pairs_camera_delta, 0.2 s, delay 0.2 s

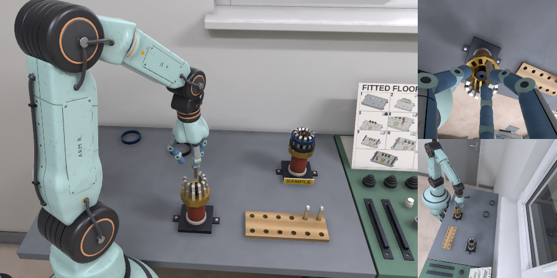R -42 61 1027, 5 79 61, 98 7 -17, 25, tips 0 -34 146, 13 5 149, -12 5 149. Base. Camera 1755, -1 -79 -62

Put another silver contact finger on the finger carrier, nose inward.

position x=+0 y=+9 z=+5 rotation rx=+0.2 ry=+0.1 rz=+0.0 grip=-15 thumb thumb_x=+0 thumb_y=+0 thumb_z=+0 index index_x=-9 index_y=-2 index_z=-3 middle middle_x=+8 middle_y=-1 middle_z=-3 | base forward=+0 left=+0 turn_left=+0.0
